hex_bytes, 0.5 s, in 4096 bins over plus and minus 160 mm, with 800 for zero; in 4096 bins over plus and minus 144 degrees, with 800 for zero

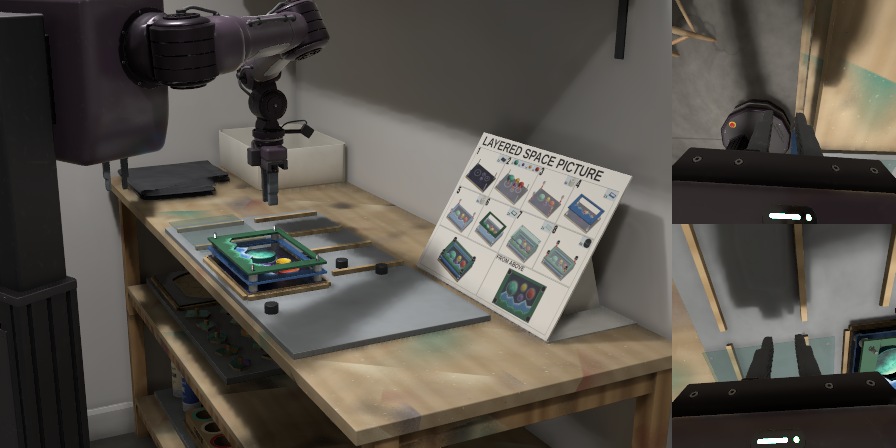R -145 512 1938, 0 100 0, 39 0 -92, 26. L -513 514 2072, 0 100 -1, 93 0 38, 26. Base. Camera 609, 0 28 96, 100 0 0

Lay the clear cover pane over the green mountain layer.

80D8197FF8027FF800C3A7EA80B7F5800800800C2D8278A9829
